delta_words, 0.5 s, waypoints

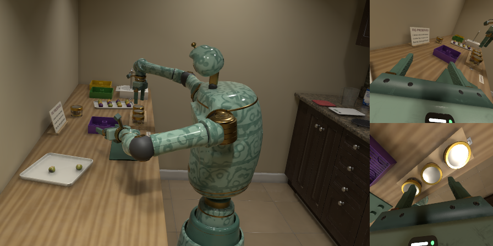R -222 590 2088, 0 100 1, 30 -1 95, 81. L -307 597 1579, -63 12 77, 77 -1 64, 88. Base. Camera 1596, 3 32 95, 100 -10 0

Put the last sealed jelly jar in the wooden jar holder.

R up 22 tipaway 0 L right 0 tipaway 0 B500500500
